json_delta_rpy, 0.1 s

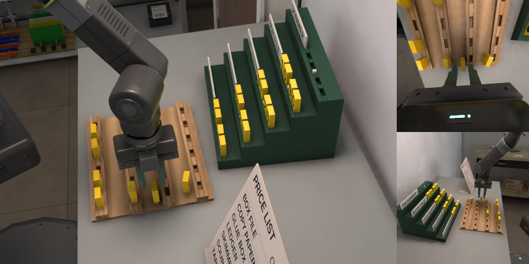R 315 -383 75, 0 1 -100, 93 -37 0, 26. Base. Camera 49 -1020 901, 36 60 -72, 82 -57 -6

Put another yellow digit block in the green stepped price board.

{"arm": {"position": {"x": -0.4, "y": -0.2, "z": -2.4}}}
